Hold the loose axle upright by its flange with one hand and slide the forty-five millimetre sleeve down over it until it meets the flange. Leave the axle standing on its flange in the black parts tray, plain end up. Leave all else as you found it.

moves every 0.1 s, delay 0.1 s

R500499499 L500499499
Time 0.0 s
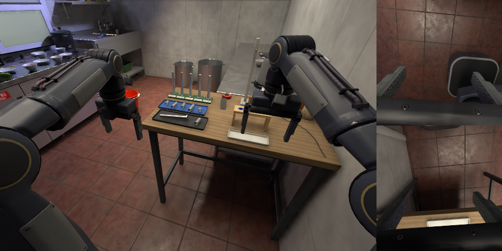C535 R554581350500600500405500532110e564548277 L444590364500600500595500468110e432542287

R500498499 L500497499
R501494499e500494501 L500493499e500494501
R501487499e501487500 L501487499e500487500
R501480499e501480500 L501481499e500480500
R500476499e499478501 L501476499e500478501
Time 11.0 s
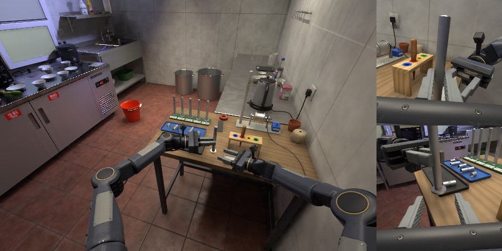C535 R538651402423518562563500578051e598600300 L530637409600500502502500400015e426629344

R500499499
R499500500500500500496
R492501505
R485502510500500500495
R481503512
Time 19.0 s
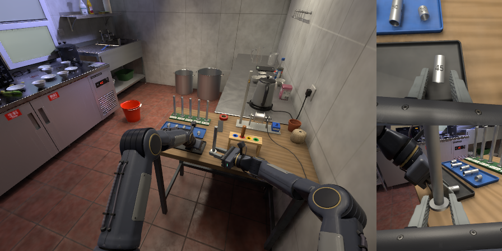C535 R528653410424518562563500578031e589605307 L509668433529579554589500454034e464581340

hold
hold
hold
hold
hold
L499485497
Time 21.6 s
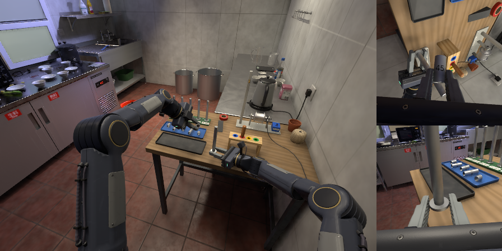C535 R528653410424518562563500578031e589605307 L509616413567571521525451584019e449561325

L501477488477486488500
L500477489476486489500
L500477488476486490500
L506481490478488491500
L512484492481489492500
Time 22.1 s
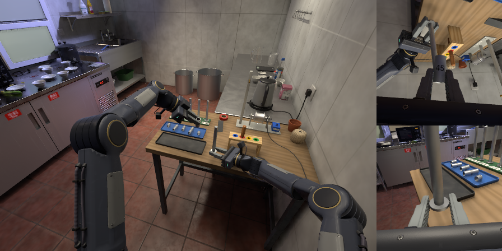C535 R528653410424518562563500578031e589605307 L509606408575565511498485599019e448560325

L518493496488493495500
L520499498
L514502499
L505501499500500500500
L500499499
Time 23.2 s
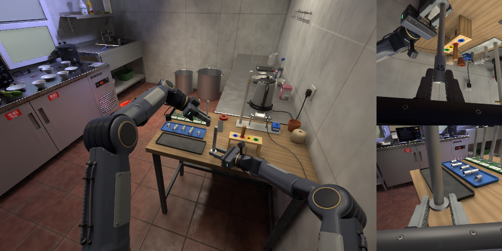C535 R528653410424518562563500578031e589605307 L521605408578562508490500599019e453562327

L523503501
L516502500
L507500500
L503500499
hold
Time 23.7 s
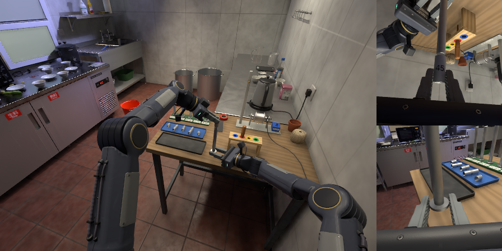C535 R528653410424518562563500578031e589605307 L530606409578562508490500599019e459564329

hold
hold
L499501498
L499503498
L499505498
L500505499
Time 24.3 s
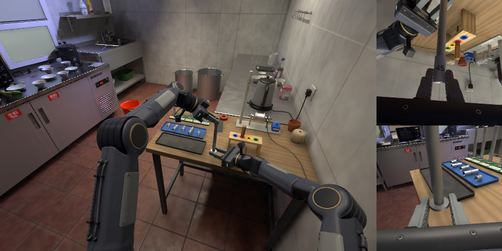C535 R528653410424518562563500578031e589605307 L530607409578562508490500599019e459564329

hold
hold
hold
L500511498
L500524498
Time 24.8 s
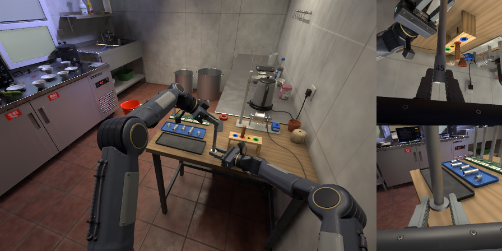C535 R528653410424518562563500578031e589605307 L530609409578562508490500599019e458565330

L499535499
L499538499
L499541499
L500540499
L499540499
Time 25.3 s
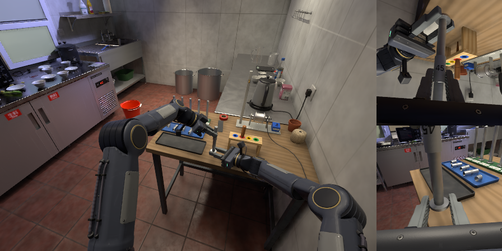C535 R528653410424518562563500578031e589605307 L530630409578562508490500599019e457570334

L499538499
L499531499
L499521499500500501500
L499512499
L499507499
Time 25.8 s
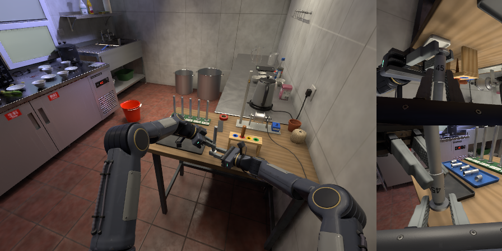C535 R527653410424518562563500578031e589605307 L529644409578562507490501599019e457575337

hold
hold
hold
L499500499500500501510
L499500499500500501509
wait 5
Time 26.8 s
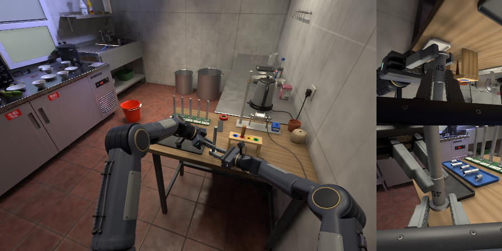C535 R527654410424518562563500578031e589605307 L529645409578562507490501599019e457576338

L500500499
L501499498501500500500
hold
L501493499
L504483500
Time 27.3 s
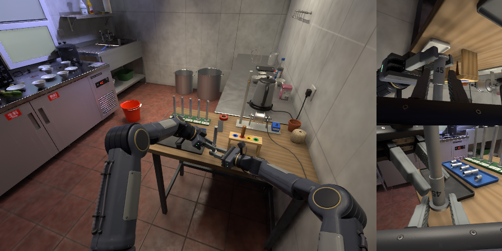C535 R528653410424518562563500578031e589605307 L529645409578562508490500599028e456576337

L507476499
L507476499
L505483499
hold
L500497499
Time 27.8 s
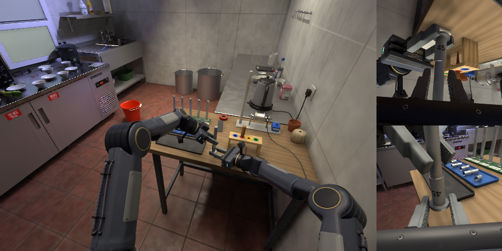C535 R528653410424518562563500578031e589605307 L532636409578562508490500599028e458572335

hold
L500498499500500500472
hold
hold
hold
hold
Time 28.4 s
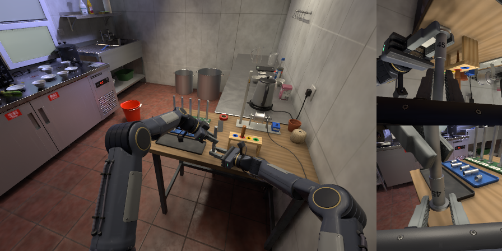C535 R528653410424518562563500577031e589605307 L532636409578562508490500599016e458572335

hold
hold
hold
R500498498500500501513
hold
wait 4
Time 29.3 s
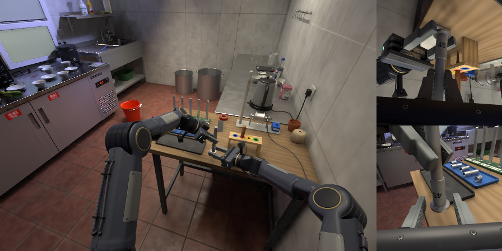C535 R527653410424517562563501577044e590605307 L532636409578563508490500599015e459572335

R505499495 L500498498
R514497488
R525494480501500500509 L496497502
R533492472 L488496509500499500500
R537491469500499500521 L478497518500497500500
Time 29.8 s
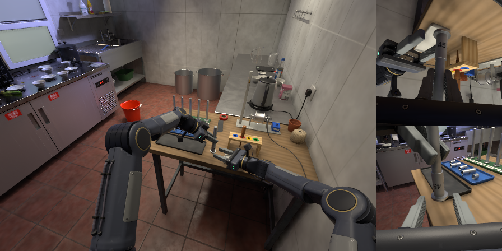C535 R535652405424517563563500577044e595602303 L531636410578562508490500599015e458573336

R537490469 L471499527500494499500
R531492474500500500525 L466500534500491499500
R521494482500500500500 L465502537501488499500
R511496489 L468506535501487500500
R508497495 L471513531501488500500
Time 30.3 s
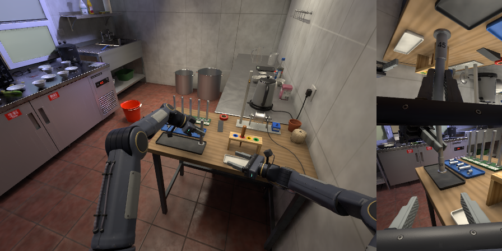C535 R549648392424517562563500578070e607595291 L515637426576562519475501597015e455579339

L480519523500491500500
L491524512500495500500
L497523504501497500500
L500519500
R506498497 L501511498
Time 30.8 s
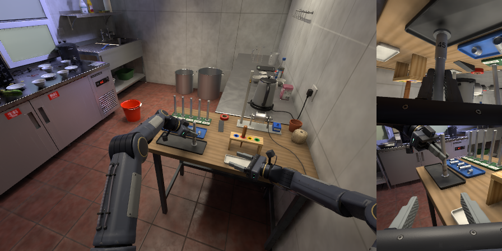C535 R550648391423517562563501578070e609594289 L509648435574561528464500593015e454588343

hold
hold
hold
hold
R506497499 L500497497
L501497496
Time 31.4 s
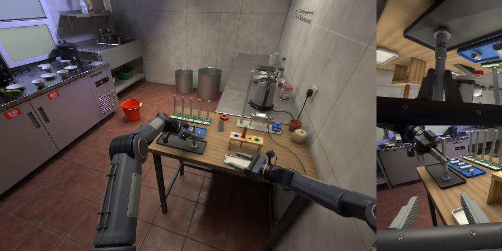C536 R550648390423517561562501578070e609594289 L509651434574562528464500593015e454589343

L502496496
hold
R507498498 L501497497
L501498497
hold
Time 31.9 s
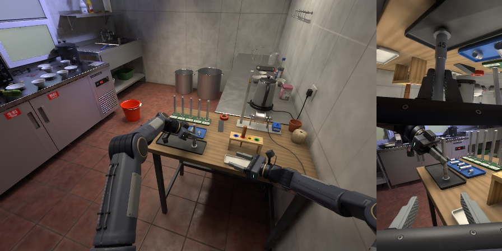C536 R550648390423517561562501578070e609594289 L509650434574562528464500593015e454589343

R503498501
R497498507
R487499513
R477500518
R474499518
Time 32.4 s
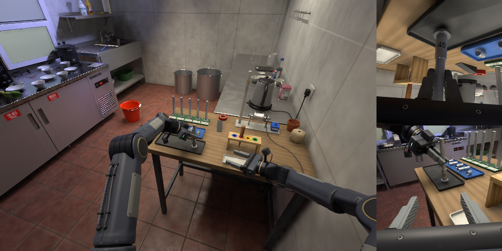C535 R544648397423517562563500578070e603596295 L508650435573562528464500593015e452589344

R480499513
R489499507 L500497498500500500500
L502497498
L502498498
R502498498 L503498498
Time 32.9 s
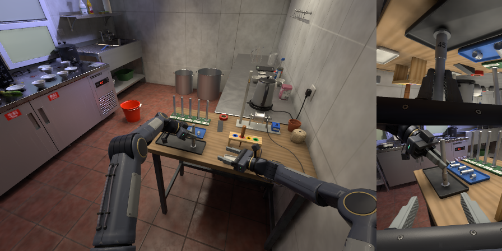C535 R539648401423517562563500578070e600598298 L507650435573562528464500593015e452589344

L502498498
hold
hold
L499500499
L500502499
L500503498
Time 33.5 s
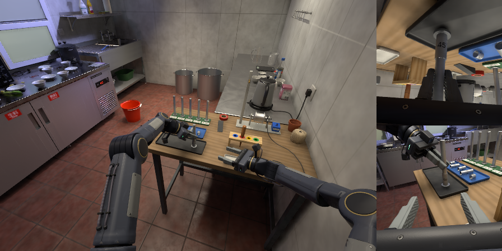C535 R539648400424517562563500578070e600597298 L508650435573562528464500593015e453590344

L500503498
L500503498
L500503499
L500504499
L500499499
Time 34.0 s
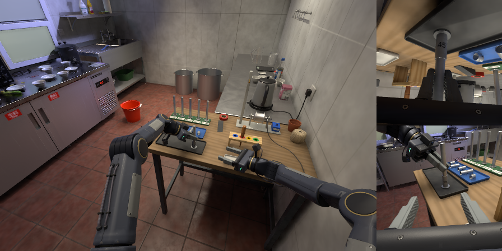C535 R540648400424517562563500578070e600597298 L508652435573562528464500593015e453590345

hold
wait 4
L500499498500500500519
hold
hold
L500499499
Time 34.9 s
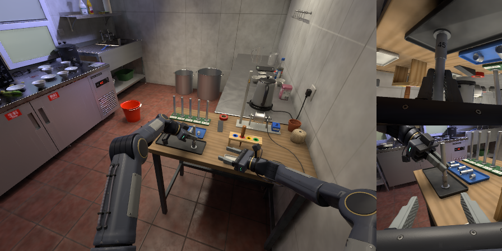C535 R539648400424517562563500578070e600597298 L508652435573562528464500593015e453590345

hold
hold
L498498498
L489493494
L479485490500500500514
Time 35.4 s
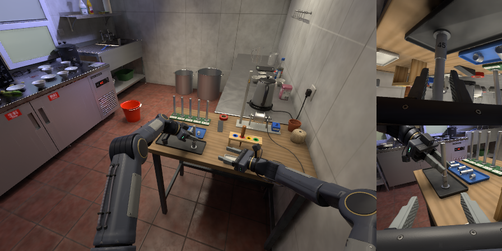C535 R539648400424517562563500578070e600597298 L506652434573562528464500593034e451589344

L471474488
L468467487500500500516
L469464487
L473466488500500500508
L480474490
